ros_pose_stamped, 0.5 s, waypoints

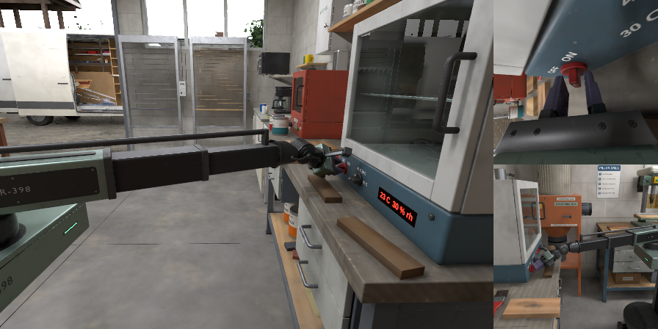R 908 401 959, 79 44 -42, 1 -69 -72, 26. Base. Camera 562 -489 1227, 4 96 -28, 100 -4 1
pose: {position: {x: 0.9085, y: 0.4011, z: 0.9590}, orientation: {x: -0.824, y: 0.171, z: -0.409, w: 0.354}}
gripper: {position: 0.0260}
base: {forward: 0.0000, left: 0.0000, turn_left: 0.000}

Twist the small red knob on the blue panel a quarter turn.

pose: {position: {x: 0.8374, y: 0.3738, z: 0.9890}, orientation: {x: -0.782, y: 0.164, z: -0.453, w: 0.396}}
base: {forward: -0.0001, left: 0.0001, turn_left: 0.000}
